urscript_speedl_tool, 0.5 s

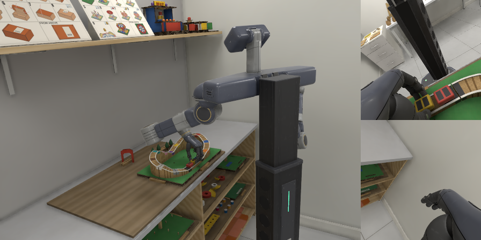R 633 553 1725, 0 100 0, 10 0 99, 96, tips 15 -12 123, 21 106 124, 4 106 125, -13 107 122, -28 104 102. L 23 660 1453, -9 98 -16, -85 1 52, 21, tips 15 -29 124, 24 -66 126, 6 -66 125, -10 -43 56, -22 -42 50. Base. Camera 725, -2 28 96, 100 8 0

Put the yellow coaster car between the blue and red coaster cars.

speedl(in_tool([0.000, 0.000, 0.000, 0.00, 0.00, 0.00]), a=5) # right
rq_move(0) # right
set_thumb([0.000, 0.000, 0.000]) # right
set_index([0.000, 0.000, 0.000]) # right
set_middle([0.000, 0.000, 0.000]) # right
set_ring([0.000, 0.000, 0.000]) # right
set_little([0.000, 0.000, 0.000]) # right
speedl(in_tool([-0.001, 0.000, 0.008, 0.00, 0.00, 0.00]), a=5) # left
rq_move(238) # left
set_thumb([-0.003, 0.012, 0.003]) # left
set_index([0.001, -0.006, 0.003]) # left
set_middle([-0.001, -0.007, 0.001]) # left
set_ring([0.000, 0.000, 0.000]) # left
set_little([0.000, 0.000, 0.000]) # left
set_base([0.000, 0.000, 0.000])
